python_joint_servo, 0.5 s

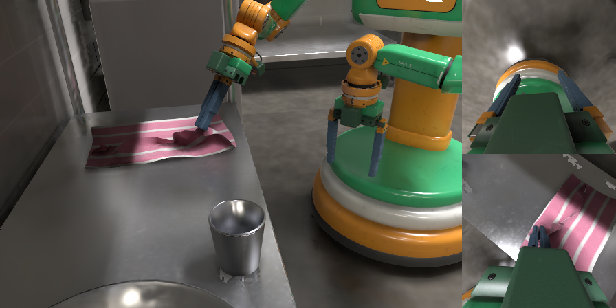R joints -2 44 -7 124 23 -79 38, 403 -278 363, 59 -12 -80, -19 -98 0, 2. L joints 37 1 -83 96 37 -98 88, 224 -40 266, 0 0 -100, 0 -100 0, 80. Torso joints 299. Camera 901 220 682, -66 -57 -49, -63 77 -4
right.servo_j([-0.028, 0.768, -0.117, 2.169, 0.398, -1.383, 0.669])
right.gripper.move(0.002)
left.servo_j([0.643, 0.010, -1.454, 1.675, 0.648, -1.716, 1.534])
left.gripper.move(0.080)
torso.move(0.299)

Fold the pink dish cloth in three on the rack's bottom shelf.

right.servo_j([-0.440, 0.819, 0.089, 2.189, 0.394, -1.038, 0.594])
right.gripper.move(0.004)
left.servo_j([0.643, 0.010, -1.455, 1.674, 0.648, -1.715, 1.534])
